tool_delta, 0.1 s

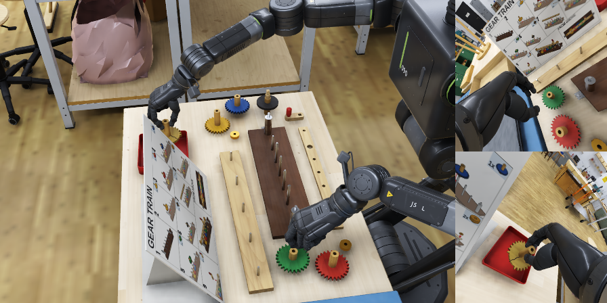R -194 952 1095, 0 100 0, -99 0 -13, 12, tips 14 33 124, 23 60 125, 6 61 124, -10 43 56, -22 42 51. L 166 942 673, 0 100 0, 99 0 13, 29, tips 15 -25 124, 24 -68 126, 6 -69 125, -10 -40 66, -21 -39 60. Base. Camera 1084, -1 70 72, 100 2 0

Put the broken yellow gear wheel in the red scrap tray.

R500501513500500500488t502513496i499493498m500494497r500500499l501499501 L500499500500500500500t500500500m500500500r500500500l500500500 B500500500
